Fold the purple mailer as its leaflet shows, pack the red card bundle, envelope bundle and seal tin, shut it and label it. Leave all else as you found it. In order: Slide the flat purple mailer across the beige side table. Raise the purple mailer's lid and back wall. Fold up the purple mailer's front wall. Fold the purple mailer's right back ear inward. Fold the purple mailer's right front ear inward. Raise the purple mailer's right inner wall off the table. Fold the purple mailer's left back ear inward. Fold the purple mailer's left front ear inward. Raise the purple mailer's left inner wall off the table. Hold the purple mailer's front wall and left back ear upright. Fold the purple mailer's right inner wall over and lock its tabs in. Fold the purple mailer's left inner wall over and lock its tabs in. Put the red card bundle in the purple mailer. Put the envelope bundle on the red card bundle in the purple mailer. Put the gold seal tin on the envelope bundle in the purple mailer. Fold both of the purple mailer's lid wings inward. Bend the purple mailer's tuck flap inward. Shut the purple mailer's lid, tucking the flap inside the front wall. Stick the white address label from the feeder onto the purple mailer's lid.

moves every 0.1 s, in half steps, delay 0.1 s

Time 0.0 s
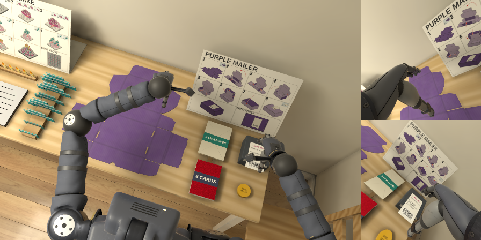C565 R598772346500600500514500599096t515488623i521606624m504606625r487607622l472604602e620726245 L508768406500600500486500401096t515512623i521394624m504394625r487393622l472396602e433750360

hold
R500496500 L500496500
R500490500e500490500 L500490500e500490500
R500480500e500478500 L500480500e500480500
R499470498e500468500 L499470498e498468501
R499460498e500462500 L499460498e500462500
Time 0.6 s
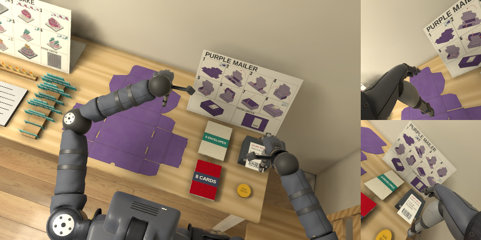C565 R598769346500600500514500599096t515488623i521606624m504606625r487607622l472604602e620724245 L509765406500600500486500401096t515512623i521394624m504394625r487393622l472396602e433748360

R500452500e500456500 L498452501e502456499
R500444500e498452501 L500444500e502450499
R500448500e498452501 L500446500e502450499
R500454500e500456500 L500454500e500454500
R500458500e500458500 L500460500e500458500
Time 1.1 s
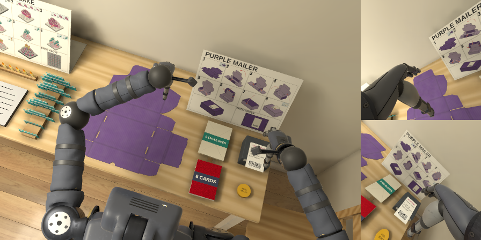C565 R598755346500600500514500599096t515488623i521606624m504606625r487607622l472604602e620710245 L508750406500600500486500401096t515512623i521394624m504394625r487393622l472396602e433733360

R500460500e500460500 L500462500e500460500
R498458501e500460500 L500460500e500460500
R497460499e500460500 L499460498e500460500
R499462498e500460500 L499460498e500460500
R500460500e500460500 L500458500e500460500
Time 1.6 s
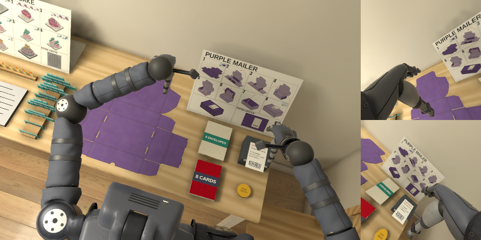C565 R598745346500600500514500599096t515488623i521606624m504606625r487607622l472604602e620701245 L508741406500600500486500401096t515512623i521394624m504394625r487393622l472396602e433725360

R500458500e500460500 L500460500e500460500
R500460500e500460500 L500462500e500462500
R500464500e502462499 L500464500e498462501
R500462500e500460500 L500460500e500460500
R500458500e500460500 L500458500e500460500
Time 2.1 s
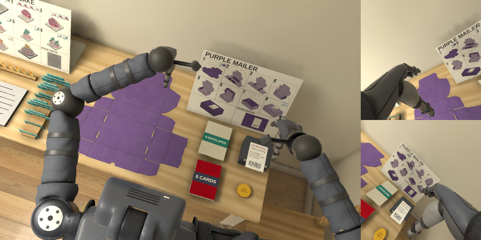C565 R598734346500600500514500599096t515488623i521606624m504606625r487607622l472604602e620688245 L509729406500600500486500401096t515512623i521394624m504394625r487393622l472396602e433712360

R500458500e500460500 L499458498e500460500
R499460498e500460500 L499460498e498460501
R499458498e500458500 L500458500e500458500
R500456500e500458500 L500458500e500458500
R500460500e500458500 L500460500e500460500
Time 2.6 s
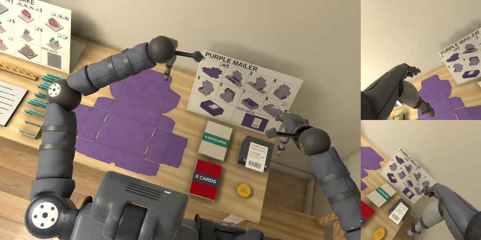C565 R598723346500600500514500599096t515488623i521606624m504606625r487607622l472604602e620680245 L509719406500600500486500401096t515512623i521394624m504394625r487393622l472396602e433703360

R500462500e500460500 L500462500e498460501
R500466500e501462502 L498466501e498462501
R498474501e503468501 L498474501e497470502
R498486501e500480500 L500486500e497482504
hold
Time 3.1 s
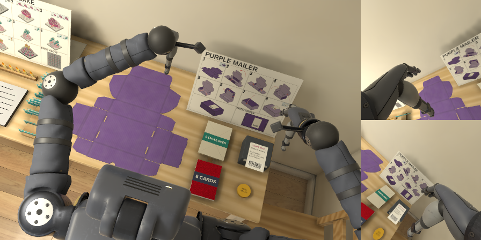C565 R598715346500600500514500599096t515488623i521606624m504606625r487607622l472604602e620668245 L509710406500600500486500401096t515512623i521394624m504394625r487393622l472396602e433693360

hold
hold
hold
R499498498
B500500497
B500500490
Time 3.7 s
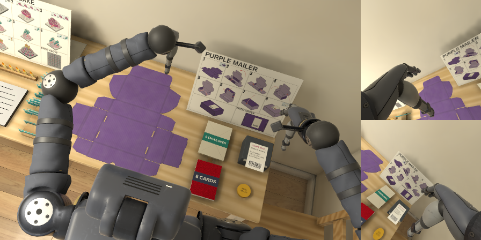C565 R598715346500600500514500599096t515488623i521606624m504606625r487607622l472604602e620668245 L509710406500600500486500401096t515512623i521394624m504394625r487393622l472396602e433692360

B500500480
R503500498 B500500471
B500500462
L503498498 B500500455
R501498497 B500500448
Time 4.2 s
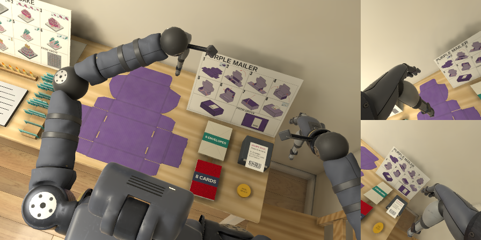C565 R607715335500600500524500597096t515488623i521606624m504606625r487607622l472604602e618669230 L523710404500600500477500403096t515512623i521394624m504394625r487393622l472396602e446692366

B500500441
L501500497 B500500435
B500500429
R501500497 B500500425
B500500421
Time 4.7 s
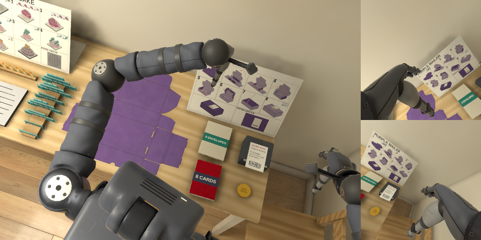C565 R621715309500600500543500590096t515488623i521606624m504606625r487607622l472604602e611669206 L554710393500600500457500410096t515512623i521394624m504394625r487393622l472396602e468692372

B500500419
L500498500 B500500416
B500500415
L499498498 B500500415
B500500417
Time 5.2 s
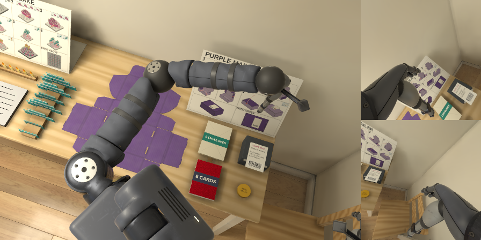C565 R632715262500600500570500571096t515488623i521606624m504606625r487607622l472604602e586669165 L597710365500600500430500429096t515512623i521394624m504394625r487393622l472396602e512692372

B500500419
B500500422
B500500425
B500500430
B500500436
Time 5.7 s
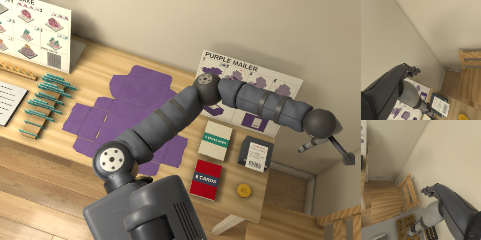C565 R629715225500600500586500550096t515488623i521606624m504606625r487607622l472604602e563669145 L622710332500600500414500450096t515512623i521394624m504394625r487393622l472396602e539692363

B500500442
L499500503 B500500449
B500500457
L497500504 B500500465
R500500504 B500500473
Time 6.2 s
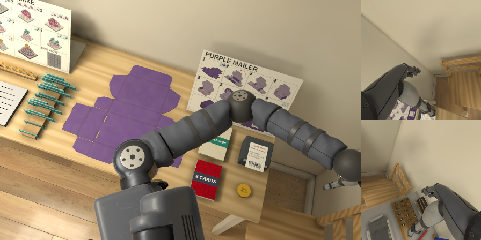C565 R621715196500600500595500531096t515488623i521606624m504606625r487607622l472604602e540669132 L635710303500600500405500468096t515512623i521394624m504394625r487393622l472396602e560692351

L500500504 B500500482
L500500504 B500500491
R502498503 B496500497
B487500500
B475500501
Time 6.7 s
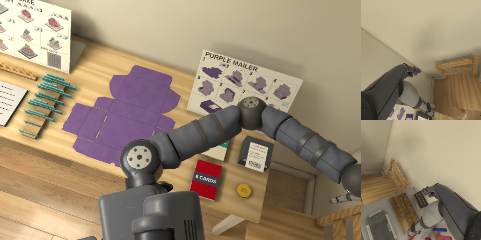C565 R617715189499600500597500526096t515488623i521606624m504606625r487607622l472604602e531668129 L637711295500600500403500474096t515512623i521394624m504394625r487393622l472396602e564692346

R489496497 L490494499 B463500500
B452500500
B443500500
B438500500
B435500500
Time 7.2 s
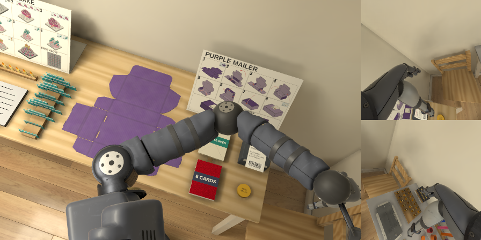C565 R593715183500600500597500526096t515488623i521606624m504606625r487607622l472604602e506668123 L614710289500600500403500474096t515512623i521394624m504394625r487393622l472396602e539692340

B435500500
B437500500
B443500499
B451500499
B461500500
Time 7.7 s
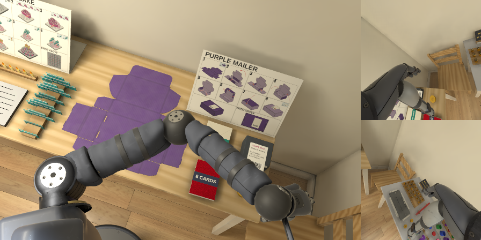C565 R564714175500600500597500526096t515488623i521606624m504606625r487607622l472604602e480668116 L584710281500600500403500474096t515512623i521394624m504394625r487393622l472396602e513692333

B472500500
B485500500
B495500502
B500500509
B501500519
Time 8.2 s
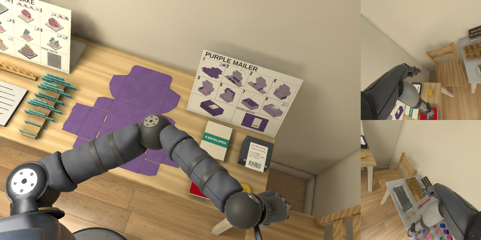C565 R551714172500600500597500526096t515488623i521606624m504606625r487607622l472604602e467669113 L572710278500600500403500474096t515512623i521394624m504394625r487393622l472396602e501692330

B501500529
R496498505 L496498505 B500500538
B500500547
L497500504 B500500556
R502500503 B500500563
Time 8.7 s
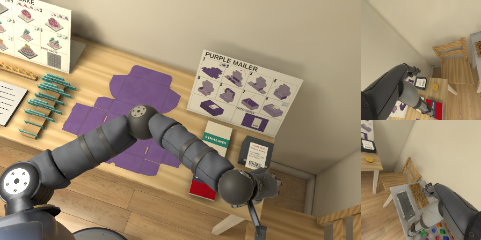C565 R558715187500600500593500537096t515488623i521606624m504606625r487607622l472604602e482668118 L567710295500600500407500463096t515512623i521394624m504394625r487393622l472396602e490692338

B500500568
B500500573
L497498502 B500500577
B500500581
R498498501 B500500583
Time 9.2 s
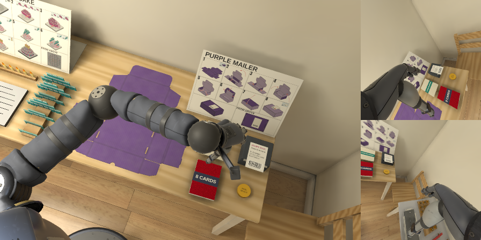C565 R567715227500600500579500561096t515488623i521606624m504606625r487607622l472604602e516668142 L544710333500600500421500439096t515512623i521394624m504394625r487393622l472396602e454693353

B500500583
B500500582
B500500580
B500500578
B500500573
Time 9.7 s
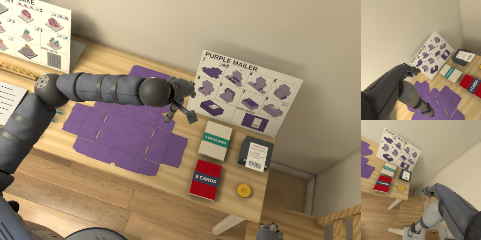C565 R564715266500600500559500580096t515488623i521606624m504606625r487607622l472604602e536668167 L514710362500600500441500420096t515512623i521394624m504394625r487393622l472396602e425693357

B500500567
B500500561
B500500554
R501500497 L501500497 B500500545
B500500536
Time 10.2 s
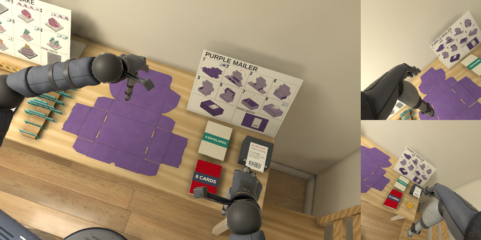C565 R551715301500600500537500593096t515488623i521606624m504606625r487607622l472604602e550668200 L478710381500600500463500407096t515512623i521394624m504394625r487393622l472396602e392693353

R501500497 B500500527
L503498498 B500500518
R503500496 L505498497
L503500498
L502500499
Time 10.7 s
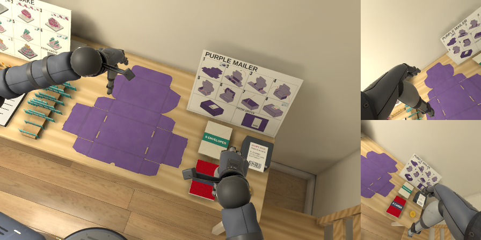C565 R546715310500600500530500595096t515488623i521606624m504606625r487607622l472604602e552668207 L468710384500600500470500405096t515512623i521394624m504394625r487393622l472396602e386692351

hold
hold
hold
R500500500
R504502500501502502500
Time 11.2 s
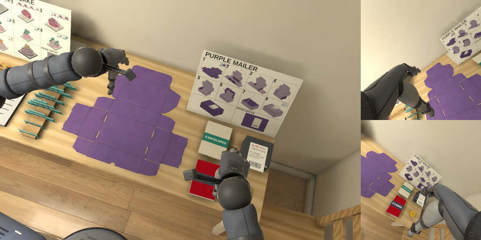C565 R547715310500600500530500595096t515488623i521606624m504606625r487607622l472604602e552669206 L468710384500600500470500405096t515512623i521394624m504394625r487393622l472396602e386693351

R514506501502504503500
R524512505505506504500e514530501
R533518509506508506500e522546502
R542528513505510509500e525556504
R548538516506512510500e527566508
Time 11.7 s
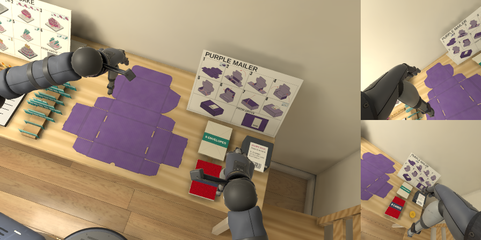C565 R551717311496600503534499594096t515488623i521606624m504606625r487607622l472604602e555674206 L468710384500600500470500405096t515512623i521394624m504394625r487393622l472396602e386693351

R550550520506512510500e527574512
R549562525504512511500e528582521
R543576531502512512500e527590531
R533588541501512513500e523596540
R521598550500510512500e520600551
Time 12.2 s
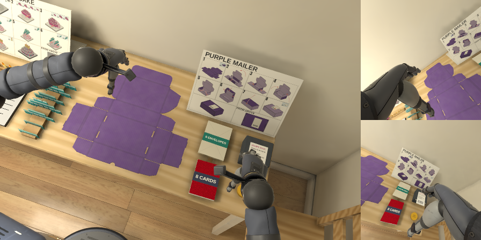C565 R564734318485599508545500589096t515488623i521606624m504606625r487607622l472604602e563700214 L468710384500600500470500405096t515512623i521394624m504394625r487393622l472396602e386693351

R506606559497506511500e513598564
R488608569493502508500e507590577
R472608576492500507500e499586583
R454604581492498502500e490582588
R440598585492494498500e483572597
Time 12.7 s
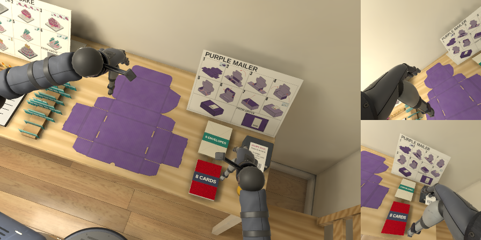C565 R562762335476597504548509587096t515488623i521606624m504606625r487607622l472604602e564724234 L469710384500600500470500405096t515512623i521394624m504394625r487393622l472396602e386692351

R429586586491490496500e476560601
R423576583492488493500e469550600
R418564578494488490500e465540596
R417552572495488487500e463530590
R420538566495488487500e462522583
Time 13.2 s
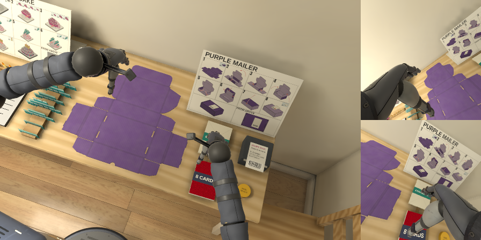C565 R545782355480598494540513590096t515488623i521606624m504606625r487607622l472604602e557735255 L468710384500600500470500405096t515512623i521394624m504394625r487393622l472396602e386692351

R427528557497486486500e463514573
R435520548499488487500e465510561
R446514539500490488500e470506549
R457510529501492490500e476502539
R470506519501494493500
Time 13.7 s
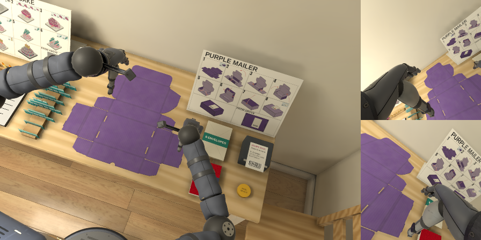C565 R527789369493599490532512594096t515488623i521606624m504606625r487607622l472604602e548739274 L468710384500600500470500405096t515512623i521394624m504394625r487393622l472396602e386692351

R482502513
hold
hold
hold
R499506498 L482534508
